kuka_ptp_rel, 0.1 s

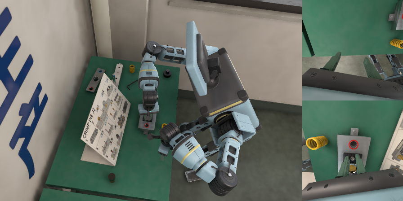R joints 138 10 -99 96 -75 83 -7, 463 18 906, 0 0 -100, 100 0 0, 19. L joints 154 60 -104 121 -70 94 26, 422 278 975, 0 1 -100, -55 -83 -1, 70. Torso joints 327. Base. Camera 679 842 2260, -16 -57 -81, -98 18 6

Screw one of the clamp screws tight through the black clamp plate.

R: PTP_REL {A1 -0.94, A2 0.00, A3 1.05, A4 -0.13, A5 -0.80, A6 1.02, A7 -11.90}
L: PTP_REL {A1 -0.01, A2 0.05, A3 -0.01, A4 0.00, A5 -0.01, A6 0.00, A7 -0.04}
